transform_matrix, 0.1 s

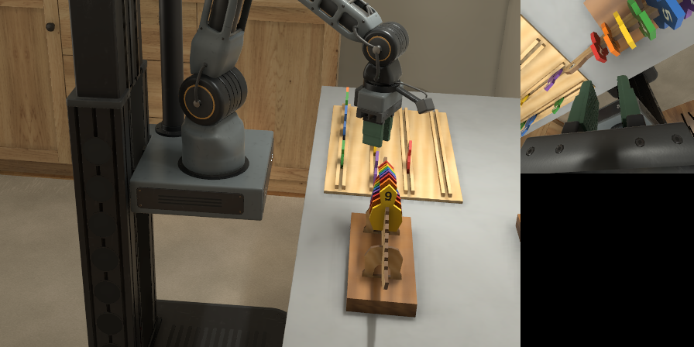R 403 -152 198, 0 -1 -100, -45 -89 1, 26. Base. Camera 299 -1675 888, -7 89 -46, 100 9 2
matrix: 0.893 -0.451 -0.005 0.403 -0.451 -0.893 -0.005 -0.152 -0.002 0.007 -1.000 0.198; gripper: 0.026
base: 0.000 0.000 0.000

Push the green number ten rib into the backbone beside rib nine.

matrix: 0.827 -0.562 -0.002 0.398 -0.562 -0.827 -0.002 -0.097 -0.001 0.003 -1.000 0.189
